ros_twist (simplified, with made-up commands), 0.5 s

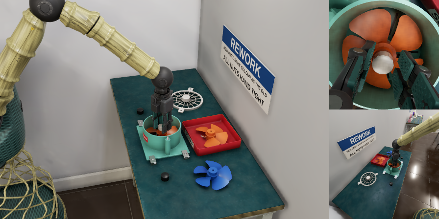R 745 -370 81, 0 0 -100, 45 -89 0, 37. Camera 319 -1510 1025, 29 76 -58, 93 -36 0

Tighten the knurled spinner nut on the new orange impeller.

twist: {linear: {x: 0.001, y: -0.002, z: -0.001}, angular: {x: 0.01, y: 0.00, z: 2.06}}
gripper: {position: 0.037}
